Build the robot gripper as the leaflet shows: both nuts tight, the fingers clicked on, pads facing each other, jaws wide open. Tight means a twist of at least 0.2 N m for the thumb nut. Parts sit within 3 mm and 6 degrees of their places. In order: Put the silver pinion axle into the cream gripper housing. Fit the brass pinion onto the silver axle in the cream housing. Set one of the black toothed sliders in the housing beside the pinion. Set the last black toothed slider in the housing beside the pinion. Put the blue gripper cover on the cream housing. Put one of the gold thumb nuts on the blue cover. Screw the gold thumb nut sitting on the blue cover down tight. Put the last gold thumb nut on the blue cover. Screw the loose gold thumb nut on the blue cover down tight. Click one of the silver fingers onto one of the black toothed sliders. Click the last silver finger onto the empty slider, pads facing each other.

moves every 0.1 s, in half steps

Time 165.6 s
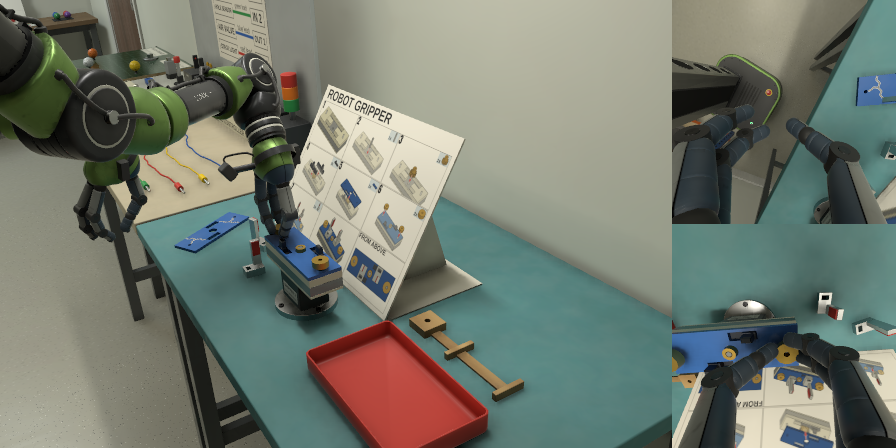C527 R470619484499600500451500587010t500486644i512508644m488518646e425550423 L401618492485599505569506572025t500511646i512460647m488477647e311555474

hold
Rt500519491i500493497m500478491
Rt500507498i500498499m500492498
Rt500499500i500501500m500501500
Rt500498500i500502500m500502500
Rt500497500i500503500m500503500
Rt500497500i500504500m500504500
R506496502t500492500i500514501m500506500
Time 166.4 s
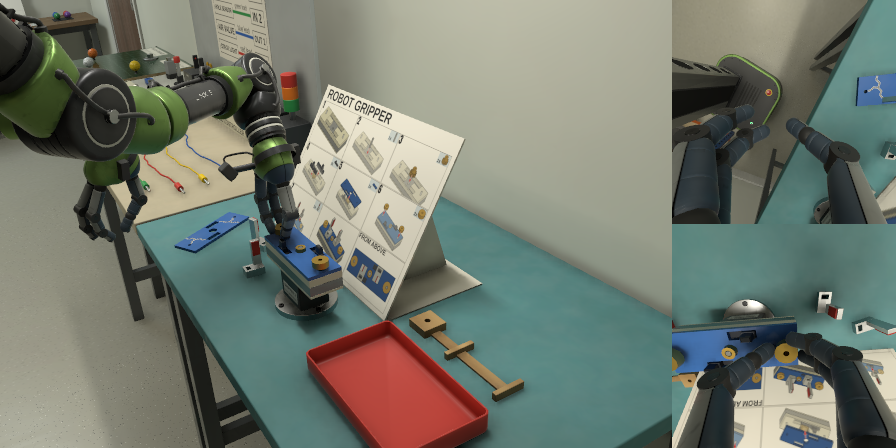C527 R470619485499600500451500587019t500481645i512512645m488523647e425550423 L401618492485599505569506572025t500511646i512460647m488477647e311555474

Ri500517502m500503500
Rt500495501i500516502m500501500
Ri500506501
Ri500499500
hold
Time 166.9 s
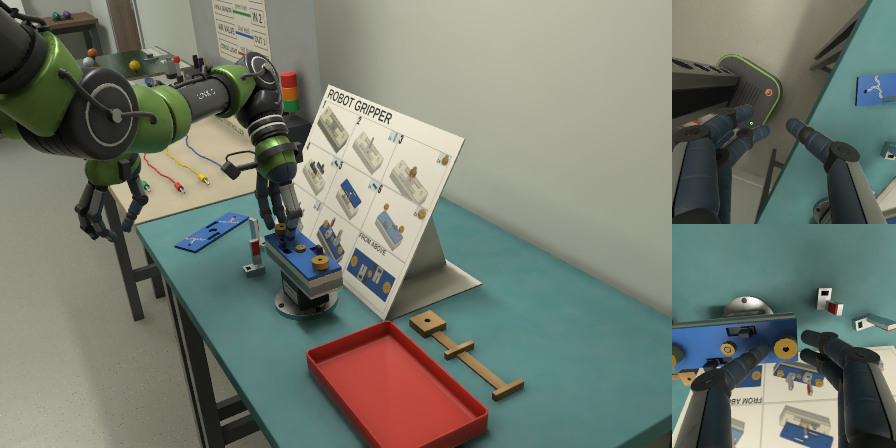C527 R471619485500600501451499587034t500474646i512526647m488525647e425549423 L401618492485599505569506572025t500511646i512460647m488477647e311555474

hold
hold
hold
R499496497
R499488497e502490501 L499490497e500490500
R499474497e502474501 L499474497e500476500
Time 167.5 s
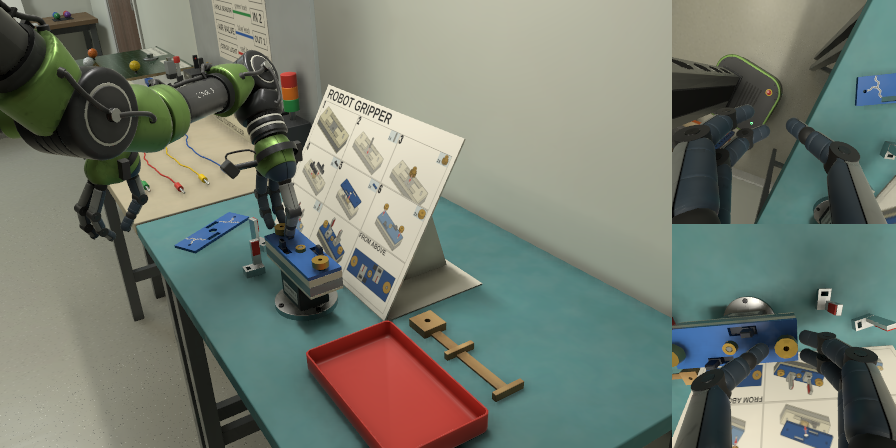C527 R471618485500600500451500587033t500474646i512525646m488525647e425549423 L401617492485599505569506572025t500511646i512460647m488477647e311555474

R498456499e502458501 L499456497e500460500
R498442499e500452500 L499442497e500452500
R498438496e500450500 L499438497e500450500
R498442496e500450500 L498440496e500450500
R499448497e502450501 L497450498e500450500
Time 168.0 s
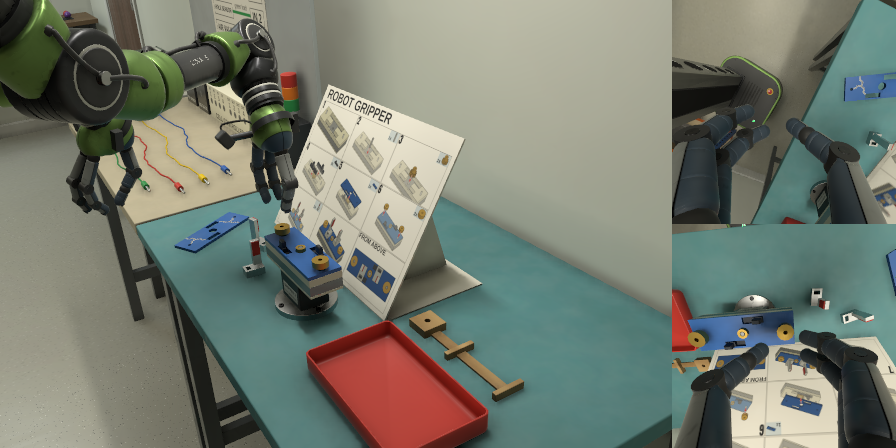C527 R471605485500600500451500587033t500474646i512525646m488525647e425539423 L401604492486599505569506572025t500511646i512460647m488477647e311544474

R499450497e502450501 L498452499e501452498
R499458497e501448503 L498458499e501452498
R499472497e502456504 L499472497e503460499
hold
hold
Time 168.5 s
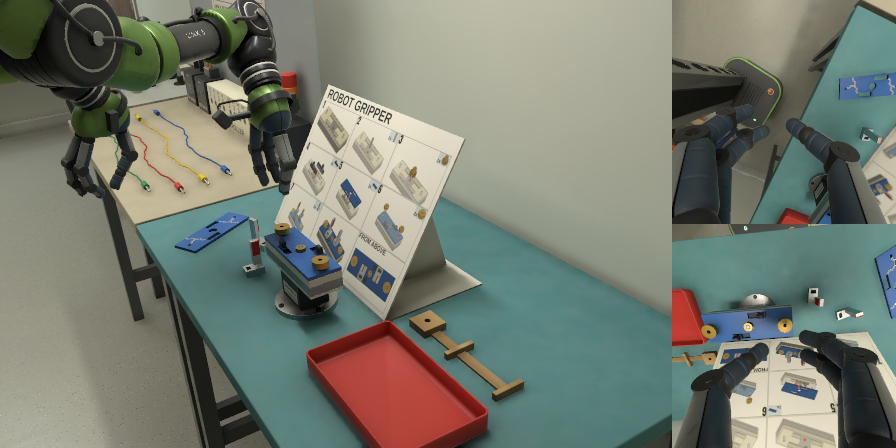C527 R471599485500600500451500587033t500474646i512525646m488525647e425529423 L401598492485599505569506572025t500511646i512460647m488477647e311534474

hold
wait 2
R497498493t500499500i500501500 L503498499t500502500i500504500m500501500
R500494471t500496500i500503500m500503500 L521504509t500515500i500515500m500498500
R503492443502500501500 L545510519
R507488407504498500500 L574520533
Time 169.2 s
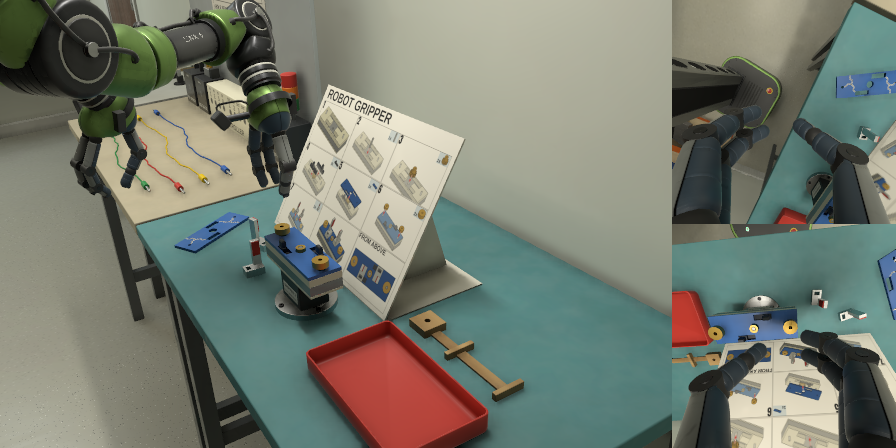C527 R471598481500600501451499587038t500472646i512527647m488527647e424532419 L404599494485599505569506572031t500522646i512470647m488476647e315537472

R509488382506498499500 L594526542
R511488364507496497500 L607534548
R510492359507496497500 L609538549
R508496355504496498500 L608544550
R508498355502496497500 L605546551
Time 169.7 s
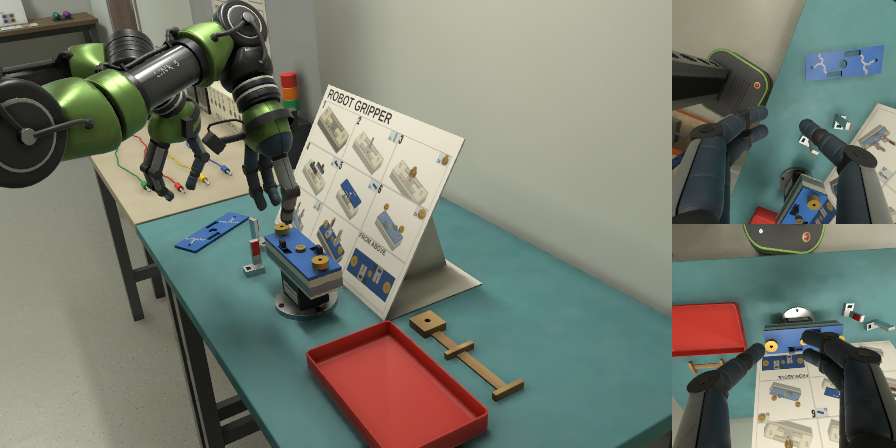C527 R474596452501600506449495586040t500470646i512528647m488528647e415545393 L428607504485599505569507572034t500526646i512474647m488475647e340547470

R508498355 L605548551
R508500355498500499500 L602548549
R508502358496502500500 L595550544
R508504362 L584552540
R507506371493504500500 L564544529
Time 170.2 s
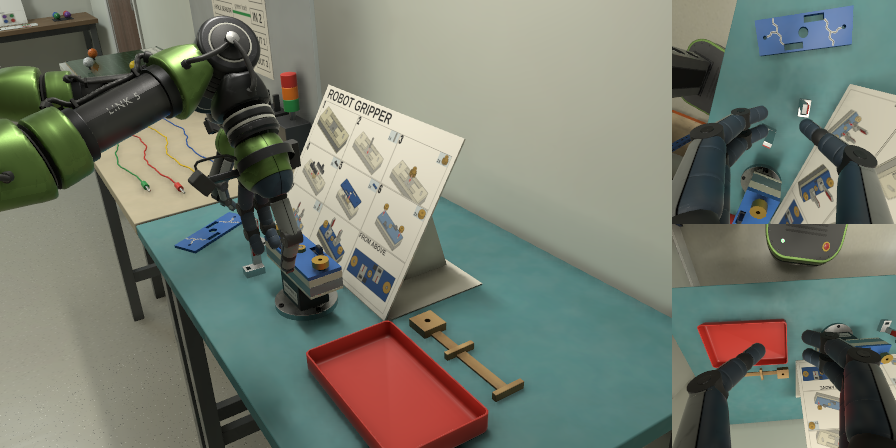C527 R476596419501600506448496586040t500470646i512528647m488528647e402549374 L451619515485599505569507572034t500526646i512474647m488475647e365549476

R506508383492504502500 L544534521
R503508402492504502500 L523520512
R503506426494504501500 L510510506
R499504457
R500500481497502501500
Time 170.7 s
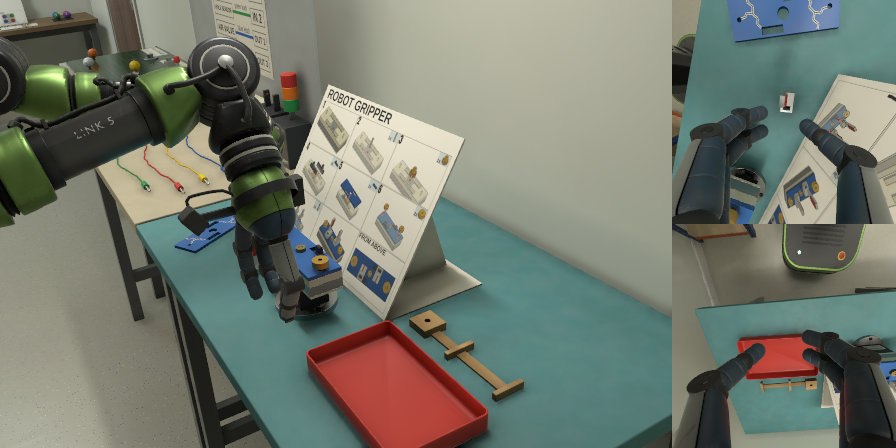C527 R477598398500600502451499587040t500470646i512528647m488528647e395549368 L457624519485599505569506572034t500526646i512474647m488475647e373548478

R499500494
hold
hold
hold
hold
hold
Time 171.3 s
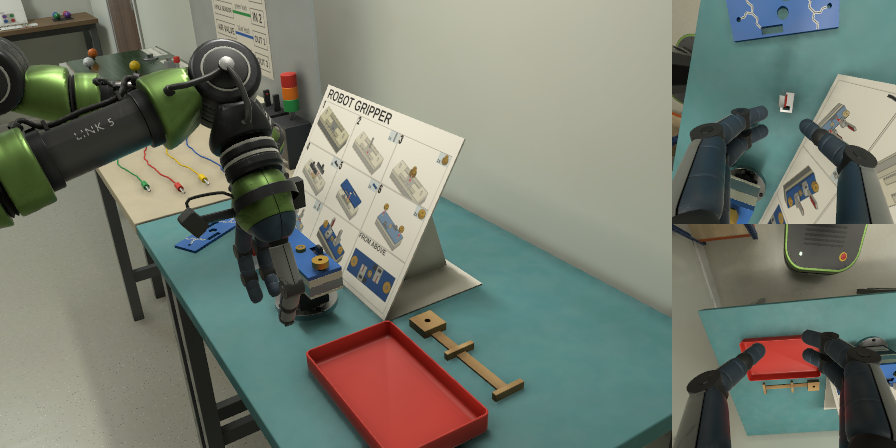C527 R477598398500600501451499587040t500470646i512528647m488528647e395549368 L457624518485599506569506572034t500526646i512474647m488475647e373548478

R497498501
L498498499
hold
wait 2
L494510501501502498500
L492522505
